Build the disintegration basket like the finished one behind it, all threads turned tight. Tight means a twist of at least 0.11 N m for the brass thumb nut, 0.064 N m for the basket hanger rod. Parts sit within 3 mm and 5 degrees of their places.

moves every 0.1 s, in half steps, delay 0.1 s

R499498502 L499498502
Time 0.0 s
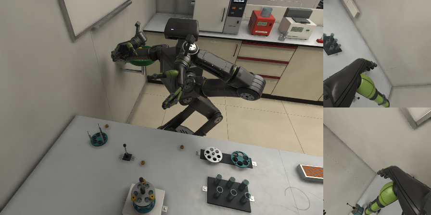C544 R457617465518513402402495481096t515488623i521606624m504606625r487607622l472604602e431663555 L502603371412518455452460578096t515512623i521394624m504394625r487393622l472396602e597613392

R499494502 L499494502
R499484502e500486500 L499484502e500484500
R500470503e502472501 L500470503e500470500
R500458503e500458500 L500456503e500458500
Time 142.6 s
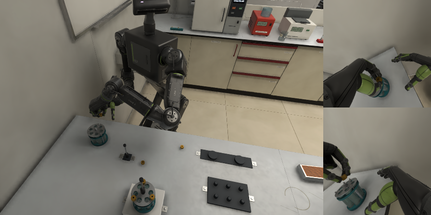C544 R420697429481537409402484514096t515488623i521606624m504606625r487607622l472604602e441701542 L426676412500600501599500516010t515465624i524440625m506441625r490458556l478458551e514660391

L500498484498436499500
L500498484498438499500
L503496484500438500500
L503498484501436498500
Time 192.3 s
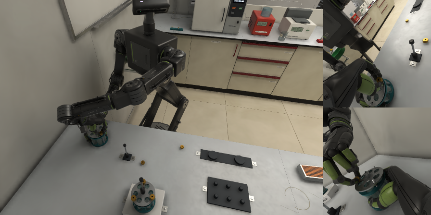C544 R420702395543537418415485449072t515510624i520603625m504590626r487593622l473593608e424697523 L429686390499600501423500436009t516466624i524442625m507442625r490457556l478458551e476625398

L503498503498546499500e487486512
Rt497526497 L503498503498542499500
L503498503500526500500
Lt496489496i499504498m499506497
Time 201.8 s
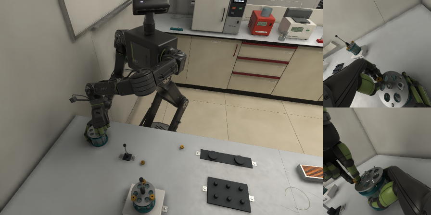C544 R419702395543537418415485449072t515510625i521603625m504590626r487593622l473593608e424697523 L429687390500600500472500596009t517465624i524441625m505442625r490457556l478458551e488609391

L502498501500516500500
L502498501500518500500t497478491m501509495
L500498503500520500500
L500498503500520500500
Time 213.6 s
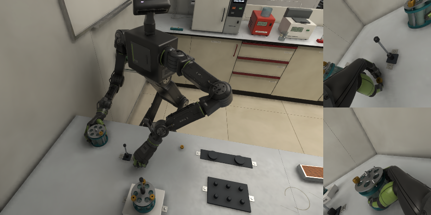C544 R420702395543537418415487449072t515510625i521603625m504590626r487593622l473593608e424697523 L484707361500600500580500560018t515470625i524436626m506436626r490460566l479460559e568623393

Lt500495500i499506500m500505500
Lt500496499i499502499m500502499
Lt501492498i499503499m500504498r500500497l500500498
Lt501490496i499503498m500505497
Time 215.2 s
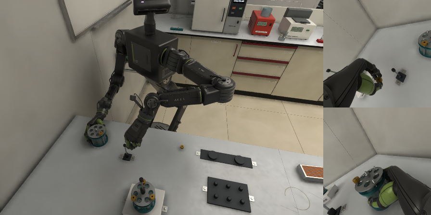C544 R420702395543537418415487449072t515510625i521603625m504590626r487593622l473593608e424698523 L472673366500600500557500582010t515466624i524441625m506440626r490459557l478459551e562614390

L418504537500438500500t501487496
L418502537500438500500t501488496r500499499
L419502538500438500500t501490497i499505498m500506498
L419502538502438501500
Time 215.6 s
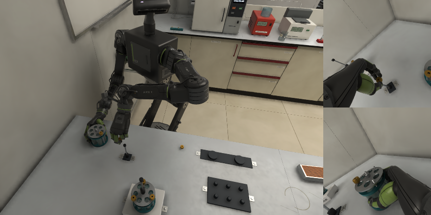C544 R420702395543537418415487449072t515510625i521603625m504590626r487593622l473593608e424698523 L454674374501600500515500599010t515466624i524442625m506440625r490458556l478458551e531609382

L420502537502438501500e356494507
L420502537500438500500
L420500537498438499500t501490497
L419502538500438500500e369498548
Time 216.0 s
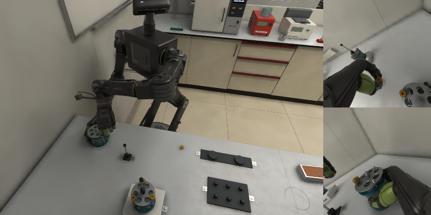C544 R420702395543537418415487449072t515510625i521603625m504590626r487593622l473593608e425698523 L437675381501600500468500595010t515466624i524441625m506440626r490457556l478458551e500610386

L419502538499440502500e374482563
L422498535499442502500e386496568
L429500533499446502500e403520566
L440508527500454500500e418534564
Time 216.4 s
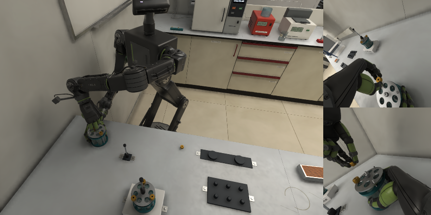C544 R419702395543537418415487449072t515510625i521603625m504590626r487593622l473593608e425697523 L420675388500600500430500572010t515466624i524441625m506440626r490457556l478458551e475610400

L453516520500464500500e435540557
L473522513499476502500e461546535
L490526505e487540512
L500522500e496532502
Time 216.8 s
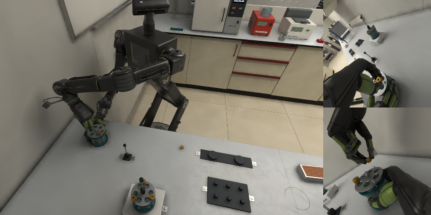C544 R419702395543537418415487449072t515510625i521603625m504590626r487593622l473593608e425698523 L412680392501600500418501557010t515466624i524441625m506440626r490457556l478458551e465618408

L503510500e497514500
L503502500502498501500
hold
L502498501500500500500
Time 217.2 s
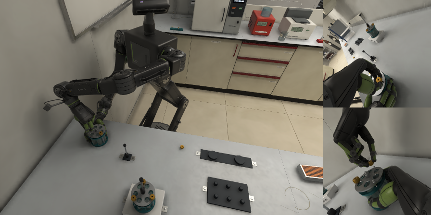C544 R419702395543537418415487449072t515510625i521603625m504590626r487593622l473593608e425698523 L412682391500600500417500556010t515466624i524441625m506440626r490457556l478458551e465620408

hold
hold
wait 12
L502502501
L500506503
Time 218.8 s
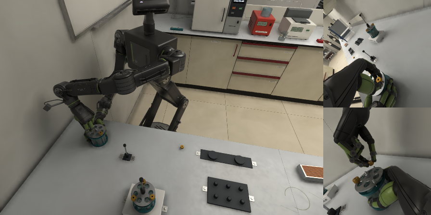C544 R419702395543537418415487449072t515510625i521603625m504590626r487593622l473593608e425698523 L412682391500600500418500557010t515466624i524441625m506440626r490457556l478458551e465620408

Re498498499 L500506503e499518502
L502506501e503520500
Rm500491499 L503506500
L502506501
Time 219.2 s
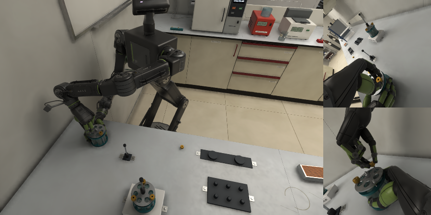C544 R419702395543537418415487449072t515510625i521603625m504590626r487593622l473593608e425698523 L412684391500600500418500557010t515466624i524442625m506440626r490457556l478458551e465623408

L502504501
L502506501500502500500
L502502501500512500500
Rm499491499 L503502503500528500500t501492498i498504499e516488485
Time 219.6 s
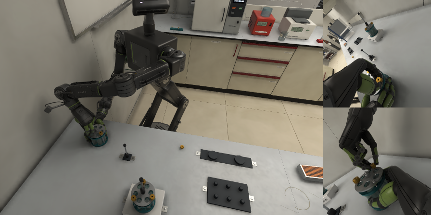C544 R419702395543537418415487449072t515510625i521603625m504590626r487593622l473593608e424698523 L412686391500600500419500558010t515466624i524442625m506441626r490457556l478458551e466624408

Rm499491499 L503500500499546502500t500493498i499503499m500503498
Rm499491499 L503498500500562500500r500500501
Rm499491499 L501498498500578500500l501500501e541470462
Rm499491499 L500498500500592500500t500491497m500504498
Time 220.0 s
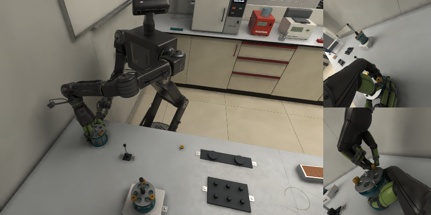C544 R419702395543537418415487449072t515510625i521603625m504590626r487593622l473593608e425698523 L412686391500600500447500585010t516467624i524441625m506441625r490457556l478458551e473619400

Rm499491498 L500498500500596500500t501488496i499505498m500505498
L500498500499596502500t501486495i498506498m500506497r499499499l500500499
L500498500500598503500t501485495
L500498500500598500500
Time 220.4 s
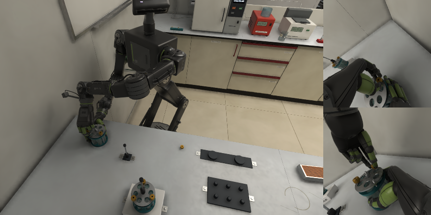C544 R419702395543537418415487449072t515510625i521603625m504590626r487593622l473593608e424697523 L412686391500600500518500598010t515466624i524442625m506441625r490457556l478458551e488614390

L500498500500598500500m500506498
L499498502499596502500e572496472
Rt499525497 L499498502499590502500
L499498502500584500500
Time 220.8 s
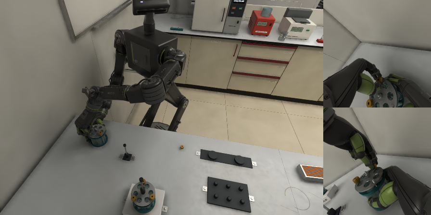C544 R419702395543537418415487449072t515510625i521603625m504590626r487593622l473593608e424698523 L412686392500600500579500561010t515466624i523442625m506441625r490457556l478458551e502614384

L499498502502576501500e531494492
Ri501489503 L499498502502568501500
Rm500491499 L499498502499562502500
L499498502499560502500
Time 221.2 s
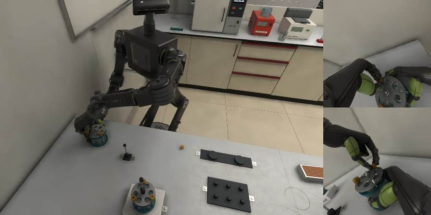C544 R419702395543537418415487449072t515510625i521603625m504590626r487593622l473593608e425698523 L412686392500600501599500510010t515467624i523442625m506442625r490457556l478458551e507614383

L499498504500560500500e501558496
Rt500525497 L499498504500560500500e493576499
Re498500499 L500498503500564500500e483580507
L502498504498578499500t499485495m500505498
